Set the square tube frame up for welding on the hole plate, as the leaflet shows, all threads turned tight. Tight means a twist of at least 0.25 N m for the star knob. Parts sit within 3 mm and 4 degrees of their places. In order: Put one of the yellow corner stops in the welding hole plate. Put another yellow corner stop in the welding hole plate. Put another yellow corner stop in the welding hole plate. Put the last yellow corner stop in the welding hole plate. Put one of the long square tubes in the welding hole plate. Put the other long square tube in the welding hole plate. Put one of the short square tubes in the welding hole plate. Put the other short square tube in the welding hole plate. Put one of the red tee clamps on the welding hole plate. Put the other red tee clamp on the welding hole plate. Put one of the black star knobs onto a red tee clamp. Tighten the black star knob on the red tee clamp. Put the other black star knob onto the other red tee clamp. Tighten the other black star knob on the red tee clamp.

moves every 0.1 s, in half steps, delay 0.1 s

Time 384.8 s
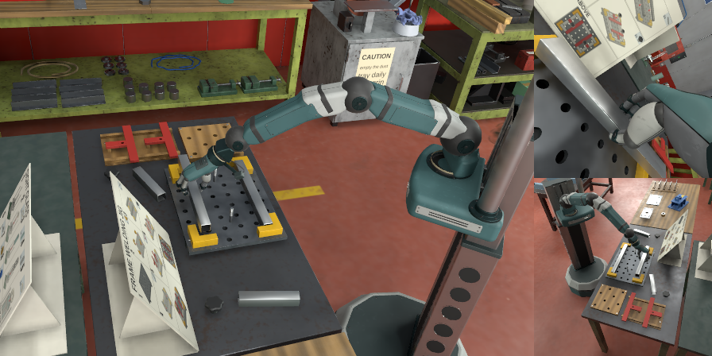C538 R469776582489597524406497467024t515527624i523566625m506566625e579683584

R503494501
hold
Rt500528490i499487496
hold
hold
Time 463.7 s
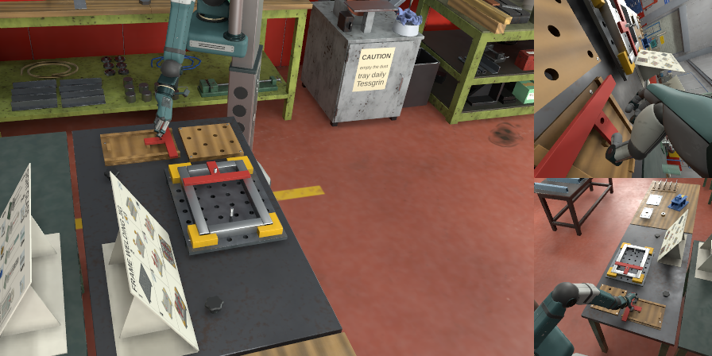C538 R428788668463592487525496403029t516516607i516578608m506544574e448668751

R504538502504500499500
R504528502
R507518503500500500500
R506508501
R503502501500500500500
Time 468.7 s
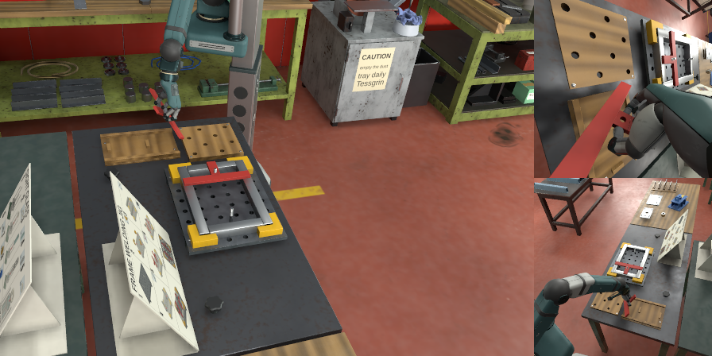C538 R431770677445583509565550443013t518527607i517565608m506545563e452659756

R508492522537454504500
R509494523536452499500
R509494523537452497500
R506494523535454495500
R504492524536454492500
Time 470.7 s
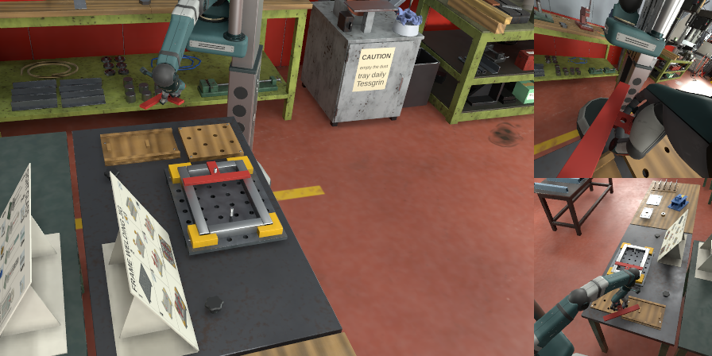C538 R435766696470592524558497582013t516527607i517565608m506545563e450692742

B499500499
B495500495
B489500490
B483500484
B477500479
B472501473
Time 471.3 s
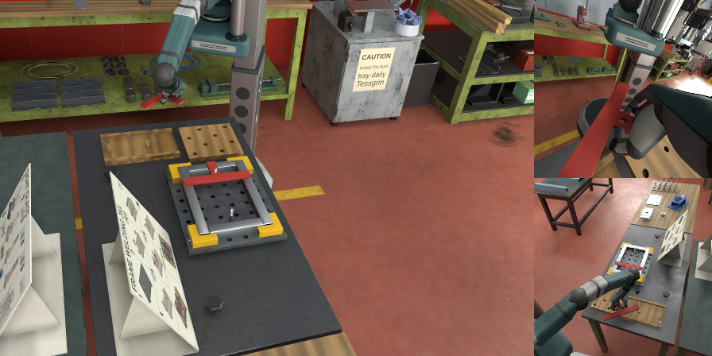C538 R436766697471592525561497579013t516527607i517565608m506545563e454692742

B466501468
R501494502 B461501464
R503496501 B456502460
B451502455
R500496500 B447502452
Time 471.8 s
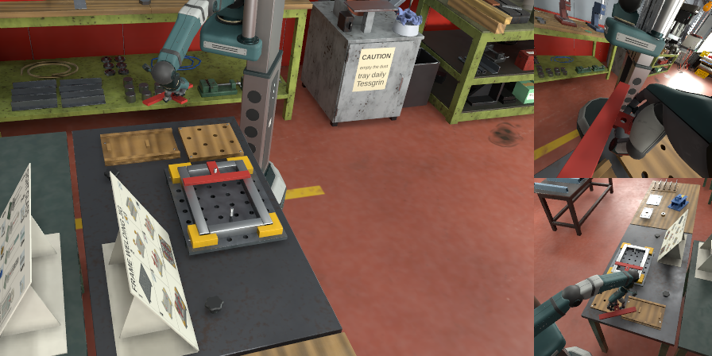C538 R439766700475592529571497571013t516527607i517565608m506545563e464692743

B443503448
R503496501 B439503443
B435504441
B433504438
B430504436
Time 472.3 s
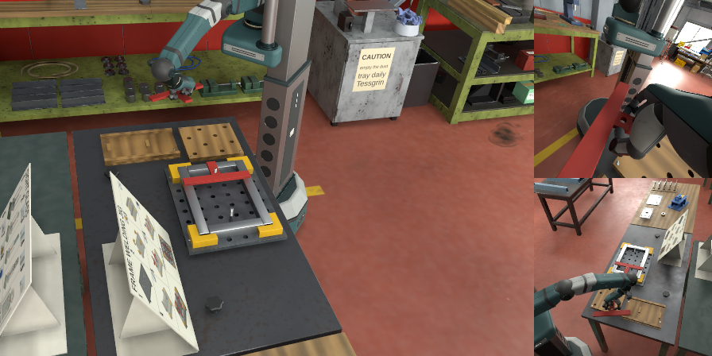C538 R446766705481592533584497555013t516527607i517565608m506545563e479692741

B428504435
B426505432
B425505431
B424505431
R502496499 B424505431
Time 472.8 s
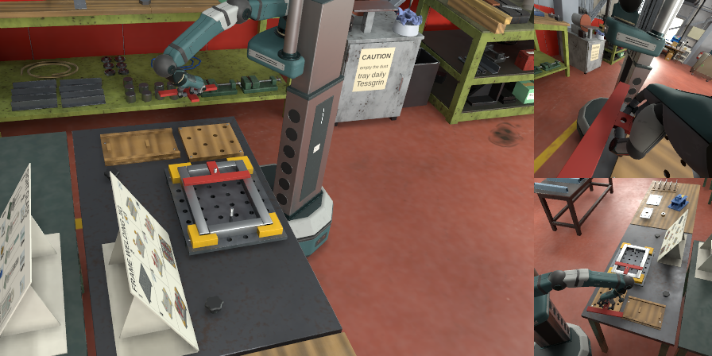C538 R456766707490593537594497533013t516527607i517565608m506545563e497692735

B424505431
B424505431
B425505432
B427505433
B429505435
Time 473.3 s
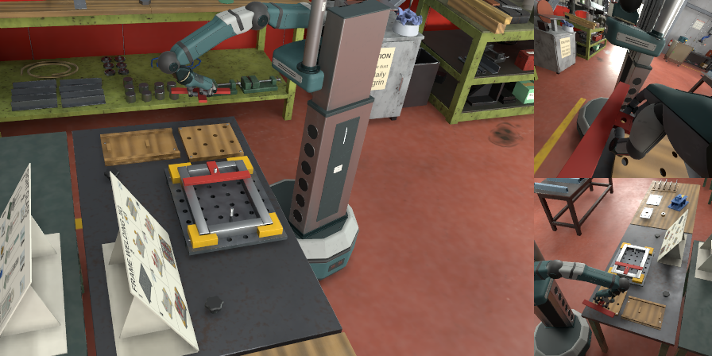C538 R466766708500592538600497507013t516527607i517565608m506545563e512692724

B431505438
B433504441
B437504444
B441504446
B445503450
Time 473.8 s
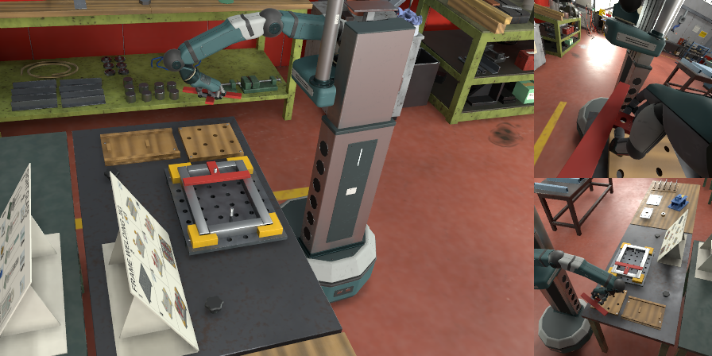C538 R475766706508592537599497485013t516527607i517565608m506545563e523692712

B449503455
B453503459
R501494497 B458502463
Rt502515492 B464502470
R501496497 B469502474
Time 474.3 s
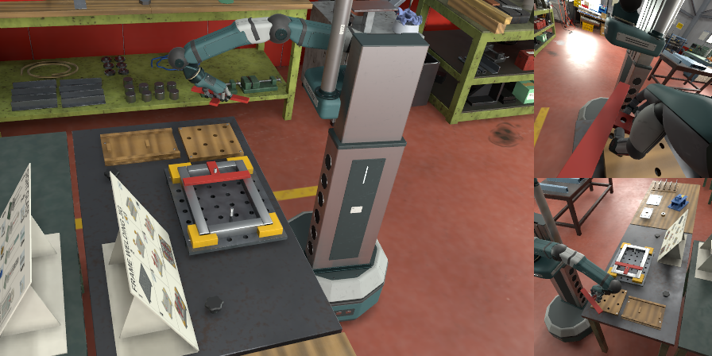C538 R481766703514592535595497469013t516527607i517565608m506545563e529692702

B474501480
B480501486
B486501490
B492501494
R502496499 B496501498
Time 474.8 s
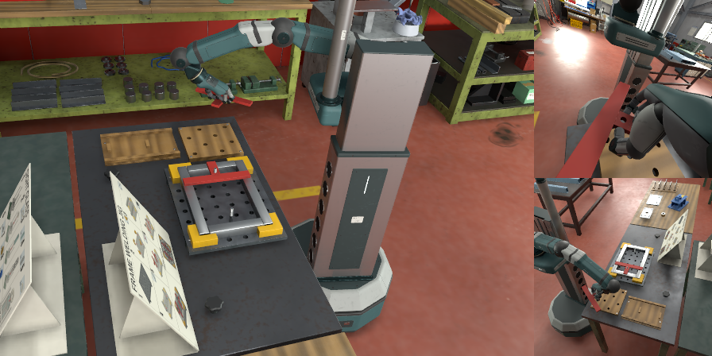C538 R483766701516592534593497462013t516527607i517565608m506545563e531692697

B494501501
B486501504
B476500510
B467500518
B459499524
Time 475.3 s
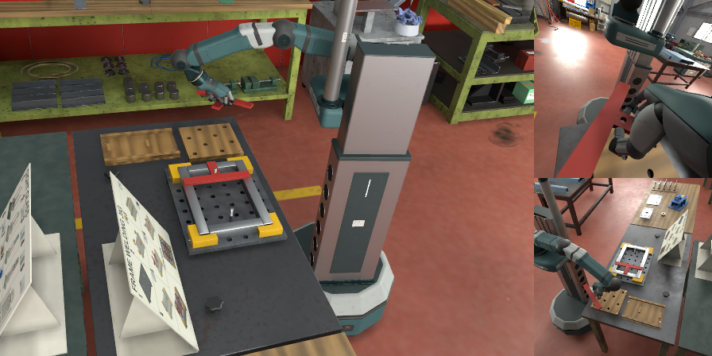C538 R484767693516593534593497463013t516527607i517565608m506545563e532692686

R501494494 B451499527
B444498530
B439498531
B435497533
B431497533
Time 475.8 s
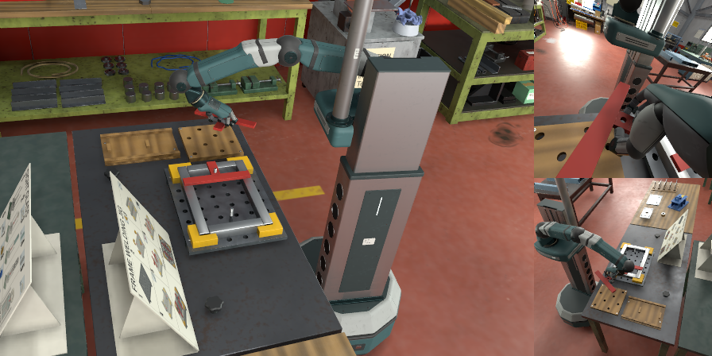C538 R488766654513592536596497471013t516527607i517565608m506545563e537692650

B428497532
B427497531
B428496531
B430496530
B433497526
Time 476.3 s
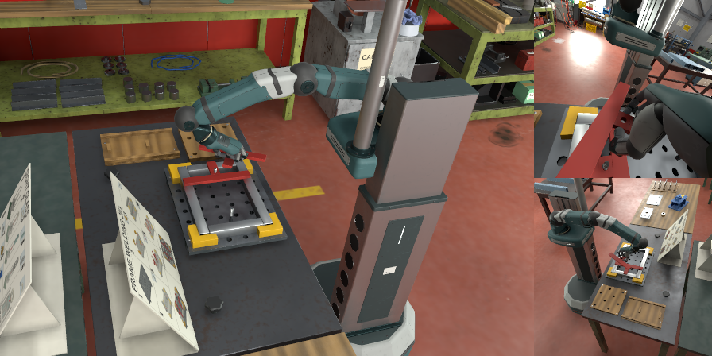C538 R499766602509592537598497482013t516527607i517565608m506545563e548692603

B437497522
B442497521
B449498518
B456498514
B464498512
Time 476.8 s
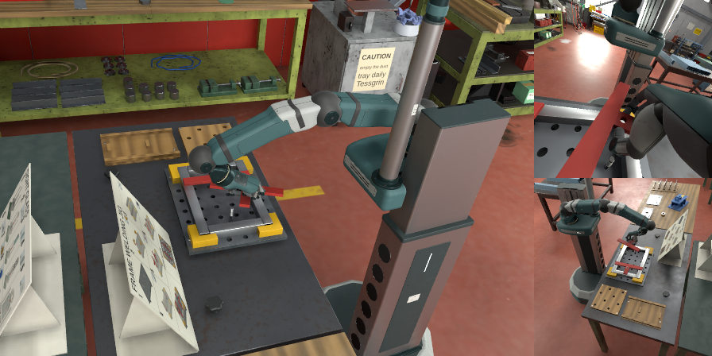C538 R512766562506592538600498491013t516527607i517565608m506545563e560692570

B473499509
B483499503
B492499502
B503499505
B515499513
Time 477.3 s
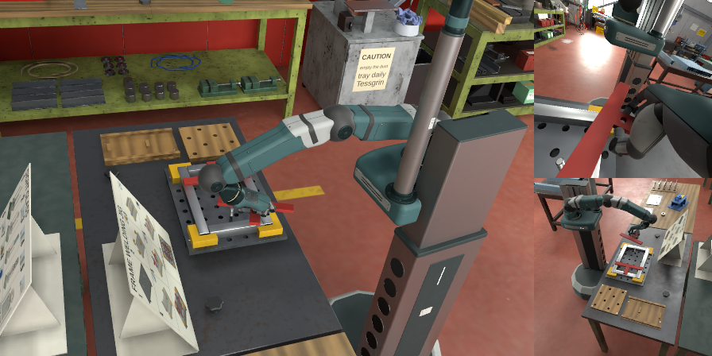C538 R517766550505592538600498493013t516527607i517565608m506545563e564692561

B527499525
B538500538
R502496499 B548501548
R502496496 B556502553
Rt503515492i503485492 B562503557
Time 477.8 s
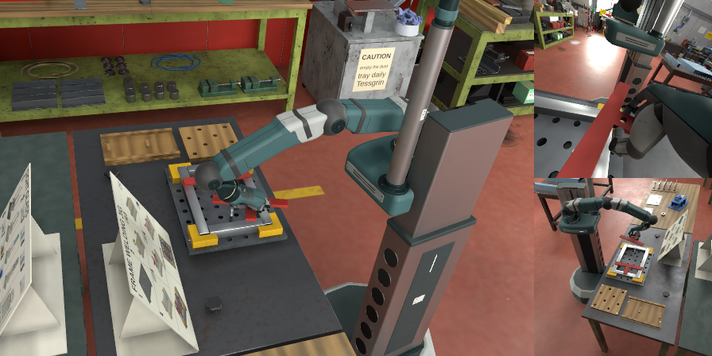C538 R512766554501592538600498502013t516527607i517565608m506545563e556692570

B566504560
B568504560
B567504558
B563504555
B558504550
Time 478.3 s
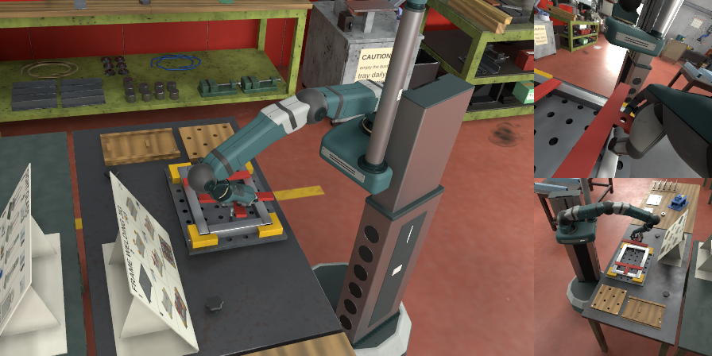C538 R502766557494592538597498522013t517527607i517565608m506545563e543692582

B550503542
B540503532
B529502523
R503494498 B518502512
hold
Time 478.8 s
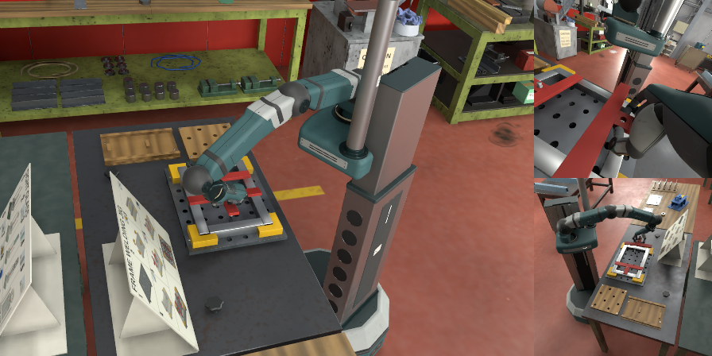C538 R496767558489592537594497535013t517527607i517565608m506545563e534692587

R503496501
hold
hold
hold
R507510510502500499500 B500500500
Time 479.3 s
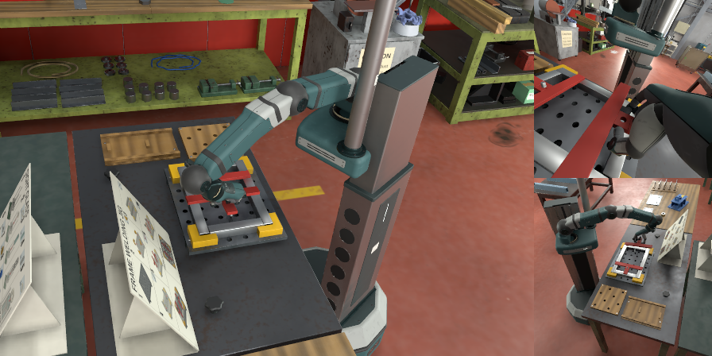C538 R495767558489592537594497535013t517527607i517565608m506545563e534692588

R513526523503502498500
R517538532505504497500
R520542532505504497500
R517534525505502497500
R513518515
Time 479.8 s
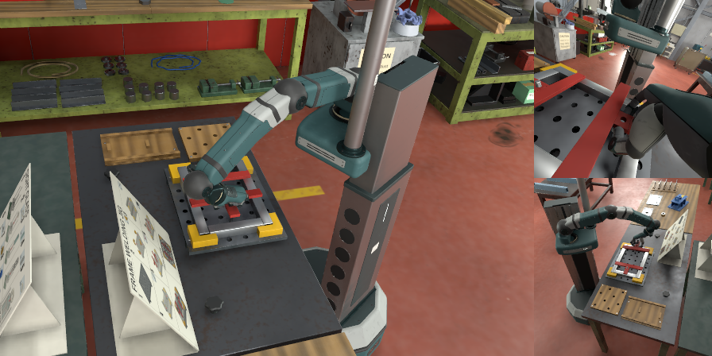C538 R499776565492591540594494533013t518527607i517565608m506545563e533691589

R506504508
hold
R502496499
hold
hold
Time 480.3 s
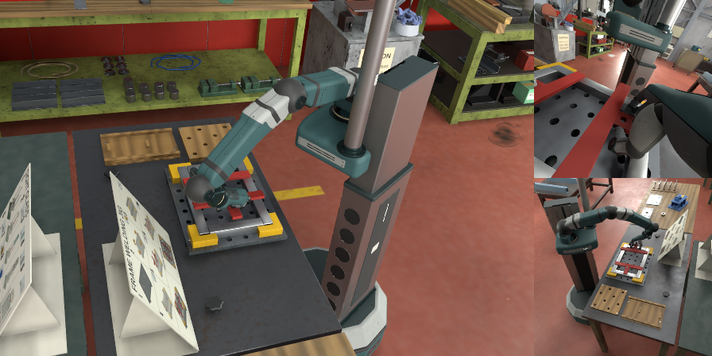C538 R500778567493591540594493532013t518527607i517565608m506545563e533691589

hold
hold
R502494499
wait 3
R504504499
R504510499501500502500
R503512498
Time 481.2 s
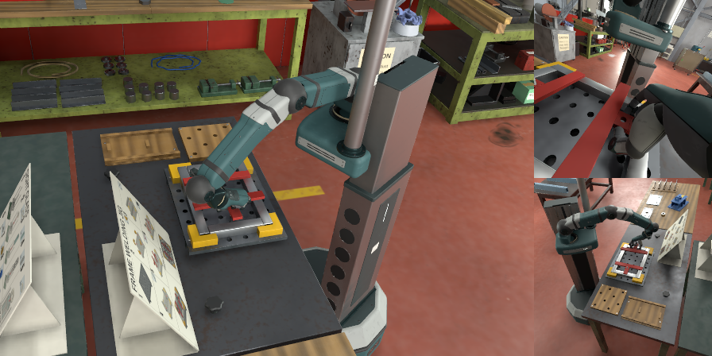C538 R500779567493591541594493532013t518527607i517565608m506545563e533692589

R502508499
hold
hold
hold
R502506499501500502500
R502516499503502501500
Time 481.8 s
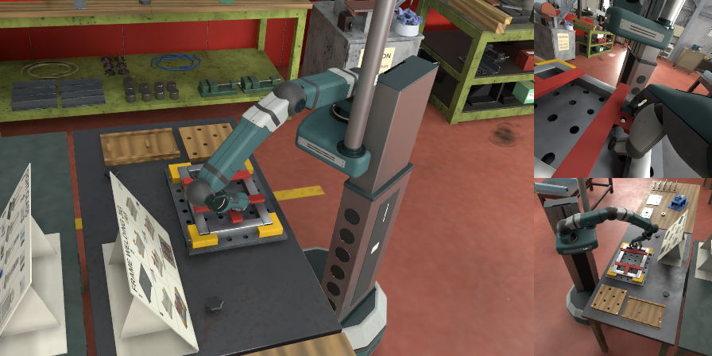C538 R500781566493591541594493532013t518527607i517565608m506545563e532693588

R502520499504502502500
R502514499
R502506499
hold
hold
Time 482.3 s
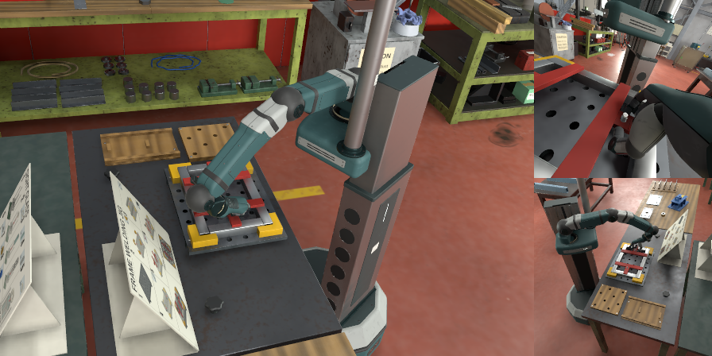C538 R500785566492591542595494531013t518527607i517565608m506545562e532697588

R503502501t500508497i501492497
Rt500499500i500499500
Rt500498500i500502500
R503504501t500496500i500504499
Rt499491501i499511499m500500502
Rt497491500i498511499m500497505
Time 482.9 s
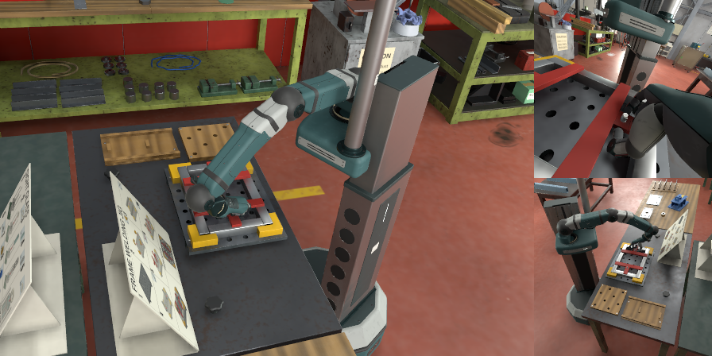C538 R500785566492590542595494531021t518522607i517570608m506545562e532697588

Rt498494499i499507499m500499510
Rt499499499
Ri500499500m500500508
Rm500502509
Rm500501509
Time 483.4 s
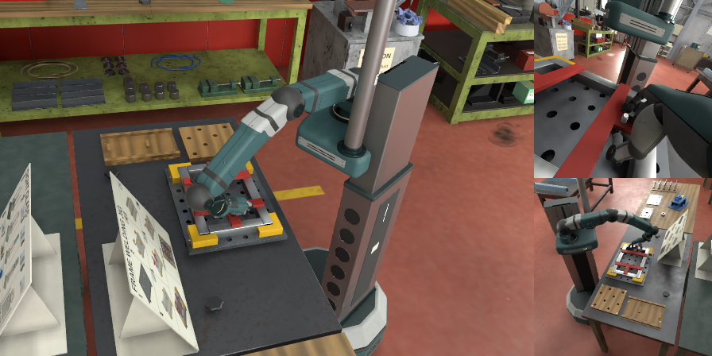C538 R499784567493591542595494531028t516517607i516577608m506542572e532697588

Rm499502509
Rm499503507
R506500498501500502500
R506486498
R507462495
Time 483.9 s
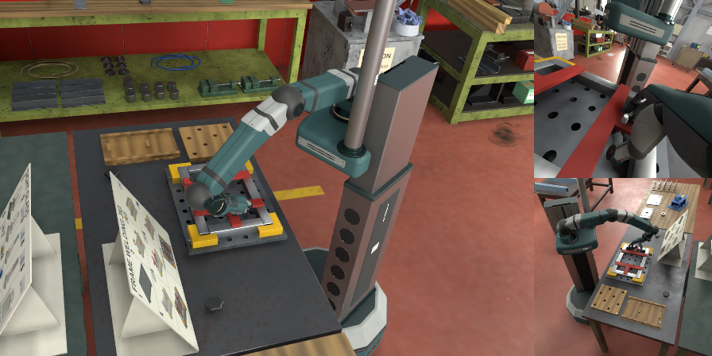C538 R500783567492591542595494530029t516517607i516577608m506545580e532695588

R505432494m500500498
R503422493
R501432494m500498495
R501452494502500499500m500498496
R502468496
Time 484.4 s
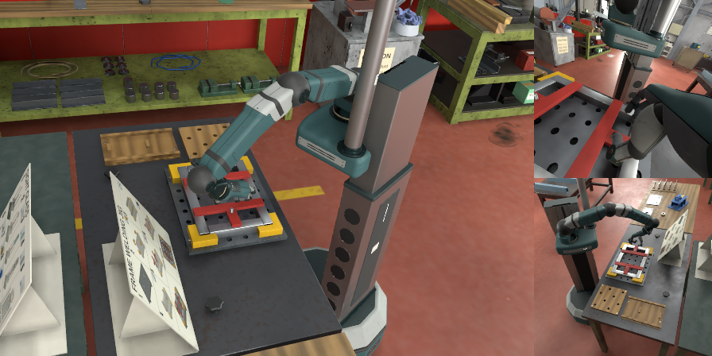C538 R500767565492590542595494531028t516517607i516577608m506544576e535685589

R502482499
hold
R500498500500500500500
hold
hold
hold
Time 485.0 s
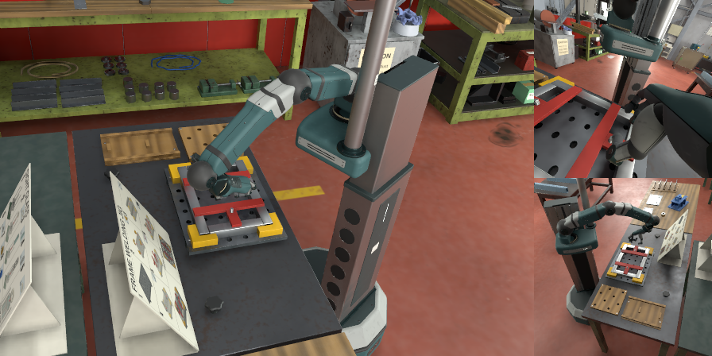C538 R500764565492590542595494531028t516517607i516577608m506543575e535684589

hold
R498502501
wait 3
Rt501500501i500501502
Rt502496508i500507510m500501511
Rt502486515i503518516m499510531
Rt498477515i507526513m499538547
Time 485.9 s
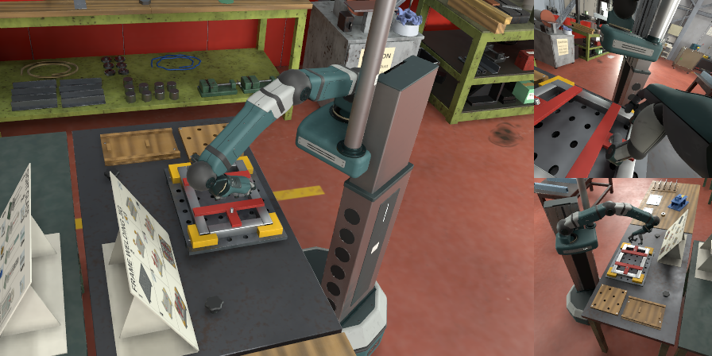C538 R500765565492590542595494531032t517515611i516581615m506543580e535684589

Rt498476508i505520506m501560538
Rt499485502i505509501m501546521
Rt500494500i503503500m502527503
Rt500497499m501512499
Rt499498500
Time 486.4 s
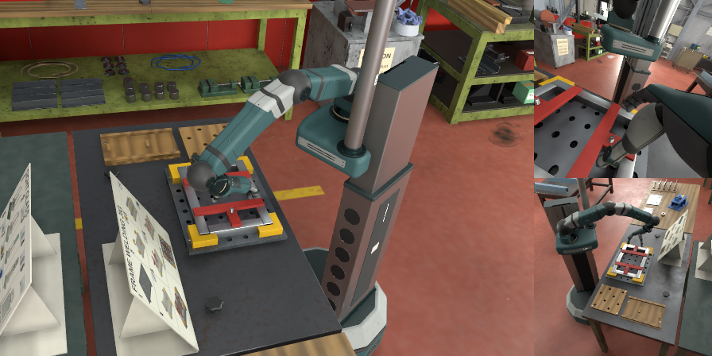C538 R500765565492590542595494531096t516489623i523606624m506600626e535684589

Rm500505500
hold
hold
hold
R488500501501508509500t500517502i500488502m500488500
R474502501501518519500
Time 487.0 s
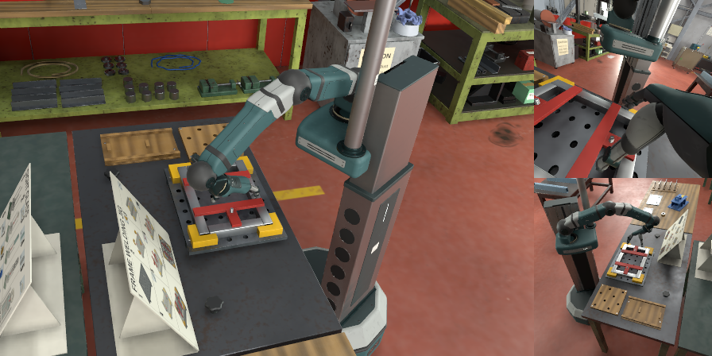C538 R499765565491590543596496529096t515490624i524604625m506604626e534684590

R452504504503534532500t500515501i500487501m500489500
R434506506502548542500t500505500i500491499m500489500
R422508510502558549500t500503500i500492499m500495500
R416508512502564549500t500503500i500498500m500495500
R414506516501568548500i500501500m500499500
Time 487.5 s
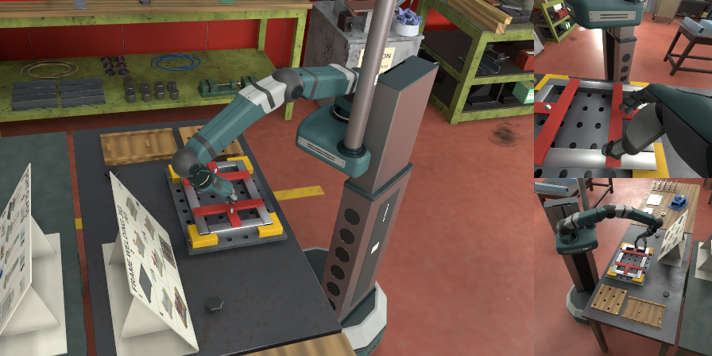C538 R481766567480582553594532486067t515506625i524587625m506589625e528686595

R412508520498570547500t500509499i500498500m500496499
R411506522497572546500t500501500i500499500m500499500
R412506527495574542500t500508500i500494500m500495500
R409506531494574541500t500496500i500499500m500500501
R409506533490576538500i500501500
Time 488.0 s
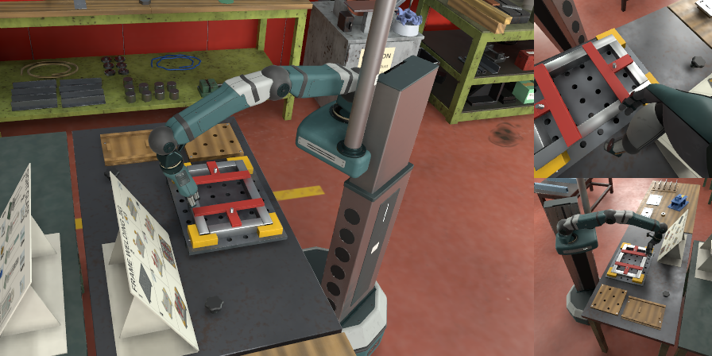C538 R458768574488577563547560436057t515512625i524584626m506585625e521689604

R410504538489576537500i500502500m500501500
R410504542486576536500
R411504547484576533500
R413504550481576532500
R414504554480576531500
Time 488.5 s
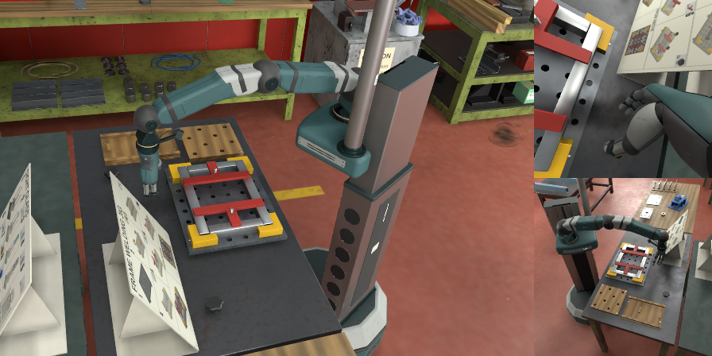C538 R436769585507583555475555420064t515507624i524586626m506586625e515690615

R415502561477574530500
R416502565474574530500
R417502569470574530500
R420504574467574530500
R426504575467570530500
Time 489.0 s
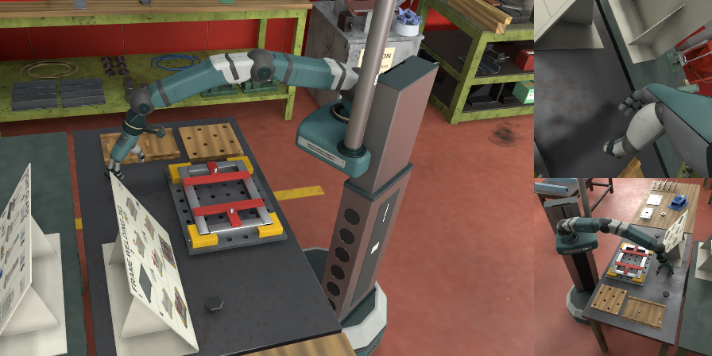C538 R414770601513596525417524449064t515507624i524586626m506586625e512687627

R437504567469558526500
R449506557473546521500
R465516544480534516500
R475524531486522512500
R487526516493512507500
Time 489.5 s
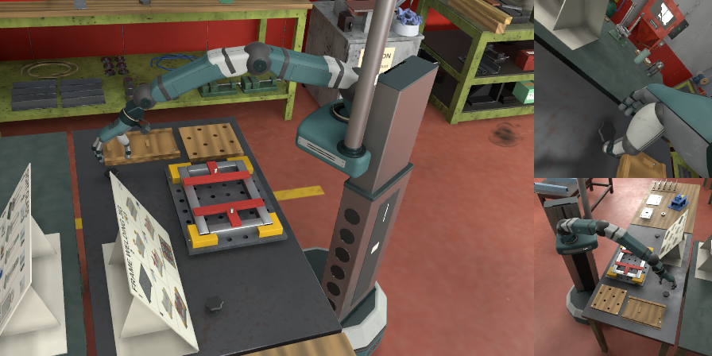C538 R402774614501600501402501483064t515507624i524586626m506586625e510688635

R495522506
R499514503
hold
hold
R501500502
R500502500
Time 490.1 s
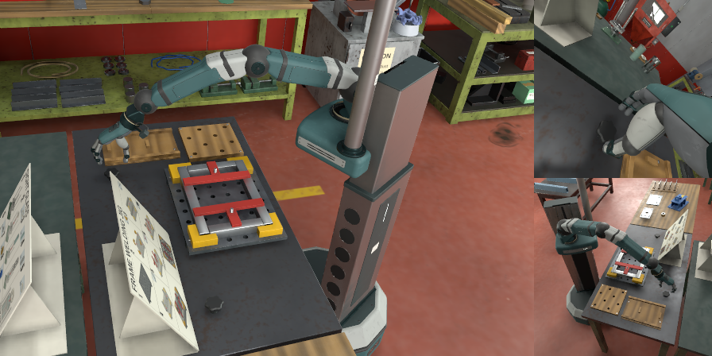C538 R401777614500600500401500485064t515507624i524586626m506586625e509690635

R497512502
R495526503
R492542506
R492550506500502500500
R495548503
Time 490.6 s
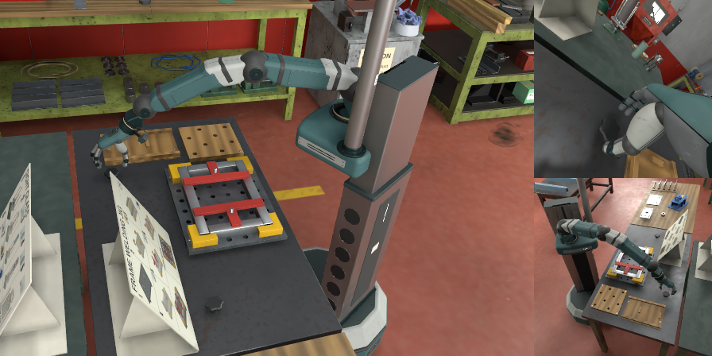C538 R399785615500600500401500485064t515507624i524586626m506586625e508698635

R498538501
R500526500
R500518500
hold
R500502500
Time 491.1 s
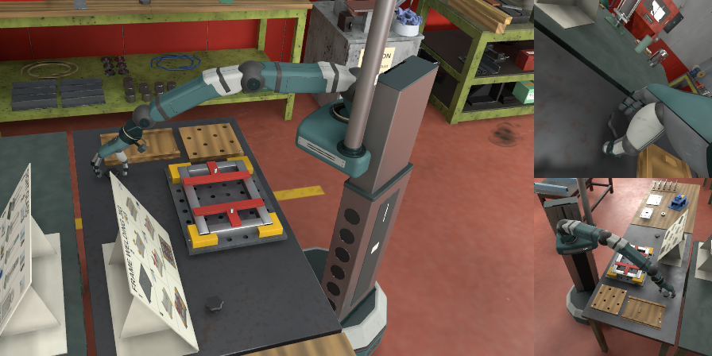C538 R399791615500600500401500485064t515507624i524586626m506586625e507703635

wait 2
Rt500506500i500496500m500495500
hold
R499498498500500500500i500496500m500495500
Rt500504500i500495500m500495500
Rt500504500i500495500m500495500
